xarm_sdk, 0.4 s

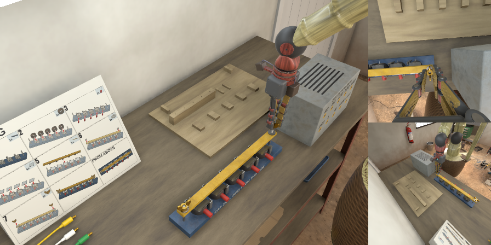R 425 186 970, 0 1 -100, 14 -99 -1, 15. Base. Camera -99 910 1740, 60 -44 -67, -59 -81 0
arm.set_servo_cartesian([425.0, 186.1, 969.6, -179.7, -0.2, 7.8])
arm.set_gripper_position(98)
base.move(0.0, 0.0, 0.0)

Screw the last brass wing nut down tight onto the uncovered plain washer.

arm.set_servo_cartesian([423.1, 185.8, 967.5, -179.8, -0.2, 7.8])
arm.set_gripper_position(60)
base.move(0.0, 0.1, 0.0)
